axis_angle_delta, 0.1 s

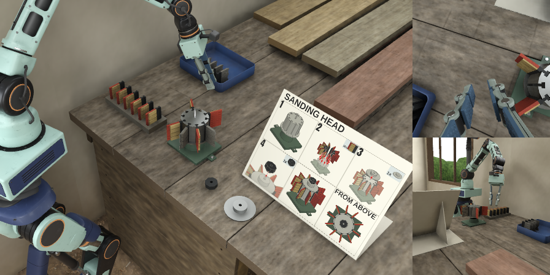R 561 -315 171, 14 -34 -93, -93 -36 -1, 26. Base. Camera -578 -928 1105, 65 35 -68, 50 -87 3

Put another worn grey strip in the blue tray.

position: -4.9 -3.1 0.7; rotation: -0.04 0.06 -1.00 11.1
base: 0.0 0.0 0.0
